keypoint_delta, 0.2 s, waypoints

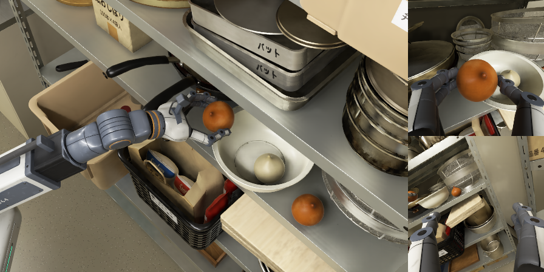R 41 972 102, 77 10 63, 54 40 -74, 126, tips 0 -75 146, 12 74 147, -12 74 147. L 52 851 638, 84 36 41, 41 10 -91, 64, tips 0 44 146, 12 -37 147, -12 -37 147. Camera 2207, 2 82 57, 100 -3 0

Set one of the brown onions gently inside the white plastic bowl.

R500500500500500500500500500 L523508491491499523498501494t500483498i500512498m500514498
